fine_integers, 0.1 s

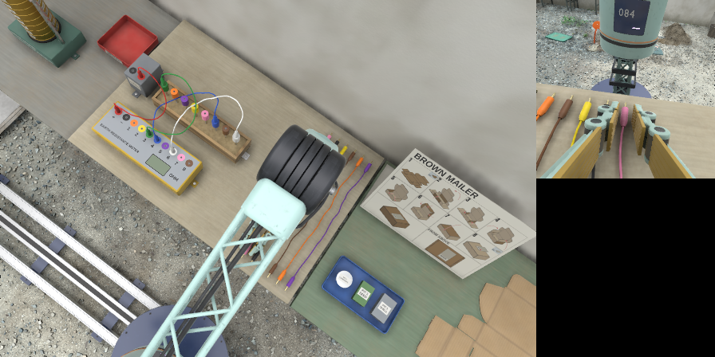R 549 20 29, -82 0 -57, 0 100 0, 24. Camera 419 0 1282, 26 8 -96, 58 -81 9
54884,2004,2950,-2,-21817,8,2393

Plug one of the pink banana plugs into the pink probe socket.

54899,2000,2782,0,-21894,4,2397
